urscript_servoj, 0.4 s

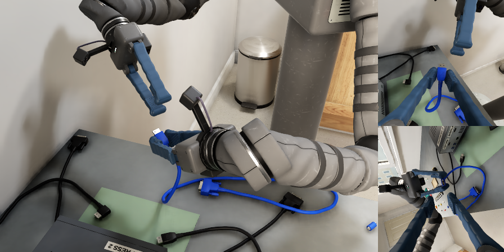R joints 52 -10 -45 68 112 -93 -120, 476 281 213, -32 82 -48, 18 -44 -88, 30. L joints 4 35 25 105 130 -115 -21, 478 350 169, 39 -78 -49, -90 -44 -3, 18. Camera 561 919 664, -17 -76 -62, -98 22 0
servoj([0.9143, -0.1761, -0.7813, 1.1829, 1.9479, -1.6243, -2.0895]) # right
rq_move(193) # right
servoj([0.0779, 0.6094, 0.4304, 1.8257, 2.2668, -1.9995, -0.3631]) # left
rq_move(217) # left

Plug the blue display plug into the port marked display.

servoj([0.8624, -0.0090, -0.7817, 1.4527, 2.0316, -1.6746, -1.9546]) # right
servoj([0.0126, 0.4641, 0.4836, 2.0372, 1.8408, -1.8604, -0.1620]) # left
rq_move(255) # left
